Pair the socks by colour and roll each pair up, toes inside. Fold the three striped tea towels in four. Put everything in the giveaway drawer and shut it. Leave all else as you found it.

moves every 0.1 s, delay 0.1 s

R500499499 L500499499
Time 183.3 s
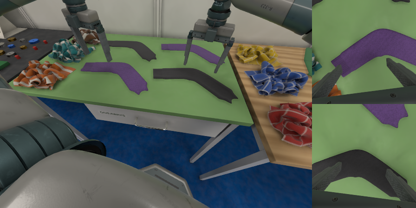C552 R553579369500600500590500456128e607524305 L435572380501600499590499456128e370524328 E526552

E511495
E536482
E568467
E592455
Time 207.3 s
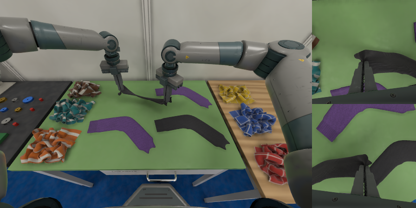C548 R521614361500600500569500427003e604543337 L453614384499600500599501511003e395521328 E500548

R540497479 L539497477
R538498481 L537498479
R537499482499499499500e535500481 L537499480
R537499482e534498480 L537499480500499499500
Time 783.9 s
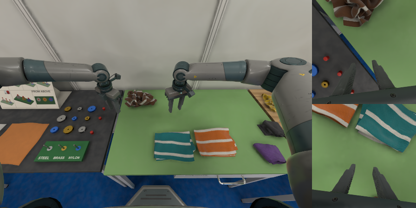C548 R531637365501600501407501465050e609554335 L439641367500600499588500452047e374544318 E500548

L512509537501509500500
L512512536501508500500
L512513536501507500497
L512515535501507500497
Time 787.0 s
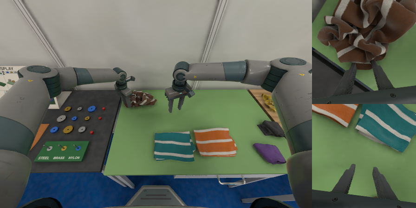C548 R531637365501600501406501465050e609554334 L448664398500600500574500433044e401562334 E500548

L500501499
L500503499
L500505498
L500505498
L500506498
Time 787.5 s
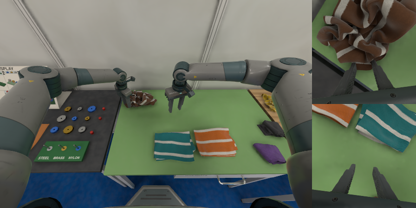C548 R531637365501600501406501465050e609554335 L448665398500600500574500433044e401563335 E500548

L500505499
L500504499500499501500
L500504498500499501493
hold
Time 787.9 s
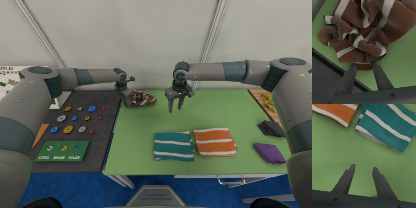C548 R531637365501600501406501465050e609554335 L448665398500600500574500433044e401563335 E500548

L500503498500500501500
hold
L500503499500500501494
L500503498
L500503498500500501495
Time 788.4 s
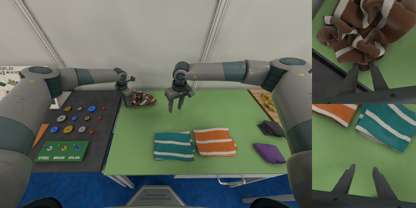C548 R531637365501600501406501465050e609554335 L448665398500600500574500433031e401563335 E500548

L501503497
L501503497500500501493
L502503496
L502503496501500500495
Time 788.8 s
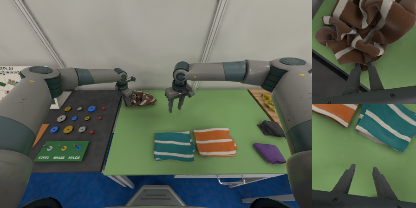C548 R531637365501600501406501465050e609554335 L448665397500600499574500433019e401563335 E500548

L503503495
L502503496500500500495
L503504495
L502503496499500501497
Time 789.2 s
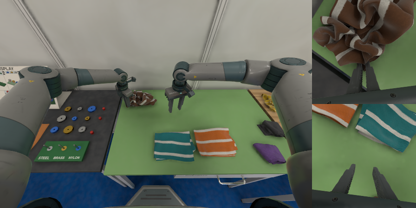C548 R531637365501600501406501465050e609554335 L449665397500600500574500433010e401563335 E500548

L502504496
L502504496500500500500
hold
L501503497
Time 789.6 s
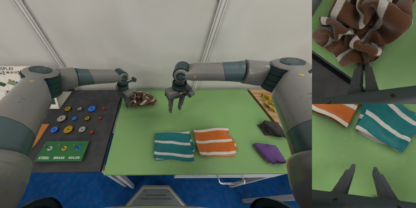C548 R531637365501600501406501465050e609554335 L450665396500600500575500433006e401563335 E500548

hold
hold
L500504497
hold
hold
L500503497
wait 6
L501504497
hold
hold
L500503498
hold
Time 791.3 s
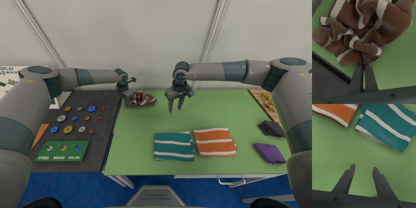C548 R531637365501600501406501465050e609554335 L450665396500600500575500433006e401563335 E500548

L500504498
hold
hold
L500503497
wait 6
L500504498
hold
hold
L500503498
hold
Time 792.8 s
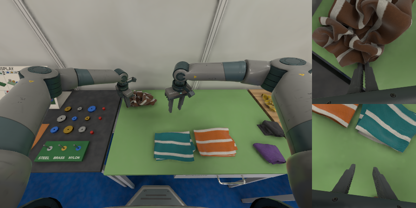C548 R531637365501600501406501465050e609554335 L450665396500600500575500433006e401563335 E500548

hold
hold
hold
hold
hold
L500504497
hold
L500503497
hold
hold
hold
L500504498
hold
hold
L500503498
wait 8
L500498497
L500493496
L500490495
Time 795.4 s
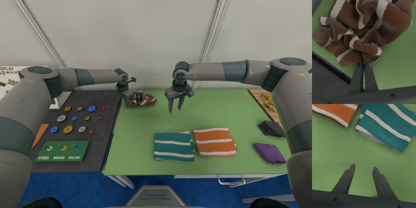C548 R531637365501600501406501465050e609554335 L450665396500600500575500433005e401563335 E500548

L501487495500500500495
L501487493500498500500
L501488490500496500500
L502489487500494500500
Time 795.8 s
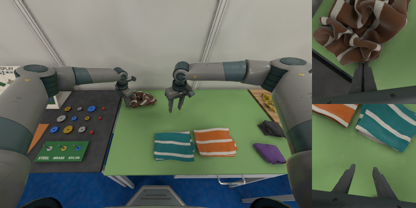C548 R531637365501600501406501465050e609554334 L450661394500600500575500434003e399560334 E500548

L503490483500493500500
L505490479500493500500
L505491476499493500500
L504493481499495500500
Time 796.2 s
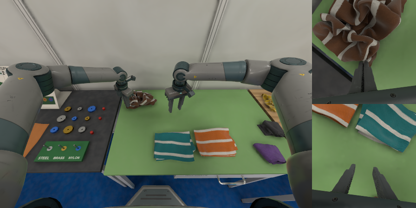C548 R531637365501600500406501465050e609554334 L451658389500600500580500440003e395558332 E500548

hold
hold
hold
hold
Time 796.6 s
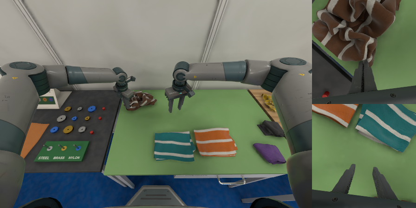C548 R531637365501600500406501465050e609554334 L452657386500600499582500442003e394557332 E500548

L506498489501495500500e500497500
L511498479501490500500e498495499
L515497471501487500500e499495500
L516498467500485500500e498498499
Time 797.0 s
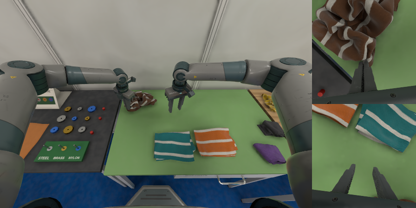C548 R531637365501600500406501465050e609554334 L454657382500600500585500447003e394556331 E500548

L516498466499485500500e498498499
L515498466500485499500e498500499
L513498465500485499500e496498498
L512498464500485499500
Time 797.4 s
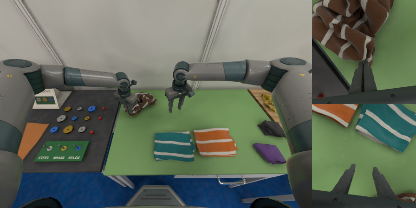C548 R531637365501600500406501465050e609554335 L459656372500600500593500462003e392555331 E500548

L510498463500485500500
L509499463500485500500
L507499463500484500500
L505499462499484500500
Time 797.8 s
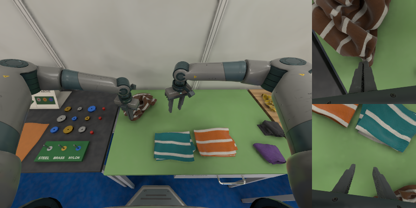C548 R531637365501600501406501465050e609554335 L462656359500600501598500480003e390555330 E500548

L504499461499483500500
L504499461500483500500e495503497
L504500460500483499500e496503497
L504500460500484499500e497506497
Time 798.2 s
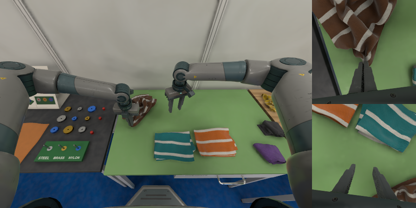C548 R531637365501600500406501465050e609554335 L464656347499600501600501499003e388556328 E500548

L504500459499484499500e497508497
L503500459499483500500e496510497
L503500459500483500500e498509498
L503500458500483500500
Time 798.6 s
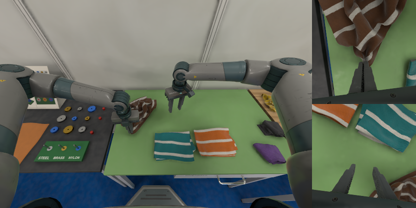C548 R531637365501600500406501465050e609554335 L465657335500600500599500517003e386558327 E500548

L503501458500483500500
L502501457499483500500
L502501456499484500500
L501501458499484500500
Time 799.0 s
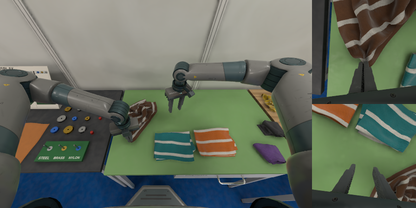C548 R531638365501600501406501465050e609554335 L466657322499600500594501535003e386562327 E500548

L501501469
L500500482500493500500
hold
hold
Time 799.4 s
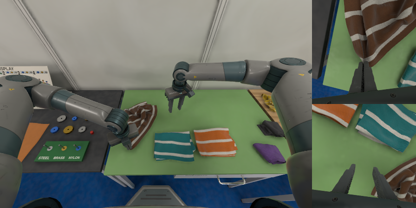C548 R531638365501600501406501465050e609555335 L466658314499600500590501544003e386566326 E500548

hold
hold
hold
hold
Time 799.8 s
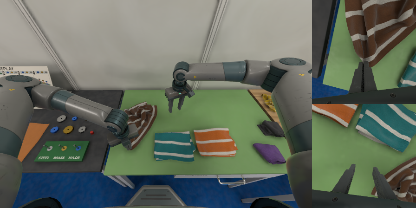C548 R531638365501600501406501465050e609555335 L466658314499600500590501544003e386566326 E500548

hold
R499499500500499500500
R495500504500493500500
R490500510500486500500
R486501514500481500500
R484502515500479500500
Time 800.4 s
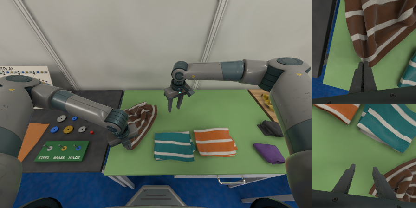C548 R529638367501600500410501457050e607555335 L466658314499600500590501544003e386566326 E500548

R484503515500479500500
R484503515500479500500
R484504514500478500500
R484505514500478500500
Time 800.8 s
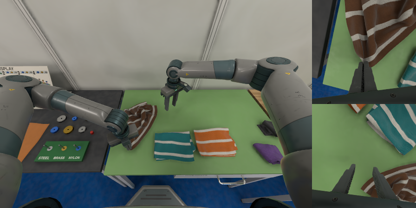C548 R524639372501600500422500437050e601555338 L466658314499600500590501544003e386566326 E500548

R484506514500478500500
R485507514500479500500
R485507513500479501500
R485508512500478501500
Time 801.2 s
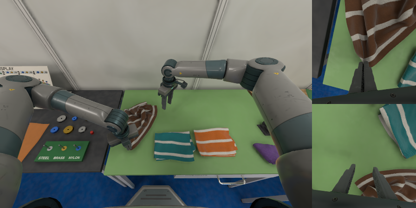C548 R519642377501600499442500418050e593557340 L466658314499600500590501544003e386566326 E500548

R485508512501478501500
R485509511501478500500
R485509511501479500500
R485509511500479500500
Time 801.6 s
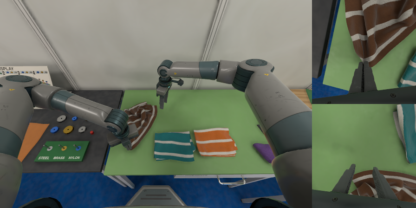C548 R514645381500600500464500407050e587560342 L466658314499600500590501544003e386566326 E500548

R484510511500480500500
R483512511500482500500
R482515511501483500500
R481518511501484500500
